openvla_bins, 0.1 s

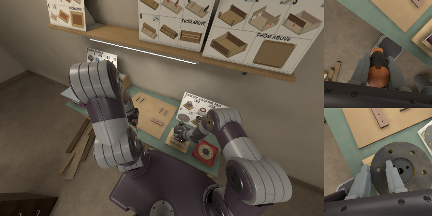R 118 196 819, -37 16 92, 70 -61 38, 32. L -184 90 696, 0 60 80, 100 1 0, 33. Base. Camera 972, 0 -61 -80

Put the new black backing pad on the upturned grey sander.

128 130 131 127 128 128 79 128 128 128 128 128 128 1 128 128 128
